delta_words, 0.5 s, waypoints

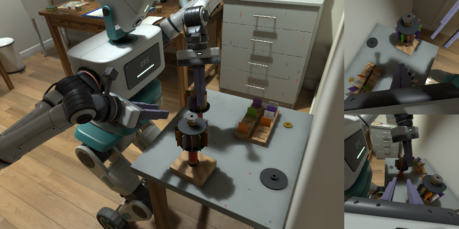R -71 468 620, 60 54 59, 70 0 -71, 36. L 58 494 695, 2 91 -42, -100 0 -5, 0. Base. Camera 652, -4 61 79, 100 7 0

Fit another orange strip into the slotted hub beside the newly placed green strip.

L right 0 tipaway 0 open 15 B500500500
